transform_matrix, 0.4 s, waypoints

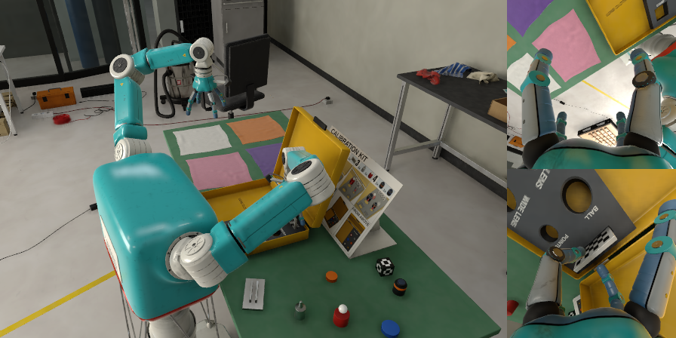R 478 -39 86, 0 1 -100, 98 -18 0, 28, tips 0 -21 123, 96 0 108, 0 21 123, -94 0 111. L 350 334 357, 0 0 -100, 0 -100 0, 126, tips 0 73 123, 73 0 123, 0 -73 123, -73 0 123. Base. Camera -163 -861 952, 42 71 -56, 86 -52 -1
right matrix: 0.184 0.983 -0.003 0.478 0.983 -0.184 0.006 -0.039 0.005 -0.004 -1.000 0.086; gripper: 0.028; thumb: 0.000 -0.021 0.123; index: 0.096 0.000 0.108; middle: 0.000 0.021 0.123; ring: -0.094 0.000 0.111
left matrix: 1.000 0.001 -0.002 0.350 0.001 -1.000 -0.001 0.334 -0.002 0.001 -1.000 0.357; gripper: 0.126; thumb: 0.000 0.073 0.123; index: 0.073 0.000 0.123; middle: 0.000 -0.073 0.123; ring: -0.073 0.000 0.123
base: 0.000 0.000 0.000

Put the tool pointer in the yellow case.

right matrix: 0.081 0.997 0.002 0.452 0.997 -0.081 0.003 -0.047 0.003 0.002 -1.000 0.124; gripper: 0.040; thumb: 0.000 -0.026 0.123; index: 0.097 0.000 0.108; middle: 0.000 0.027 0.123; ring: -0.097 0.000 0.108
left matrix: 1.000 0.001 -0.001 0.350 0.001 -1.000 -0.001 0.334 -0.001 0.001 -1.000 0.357
base: 0.000 0.000 0.001
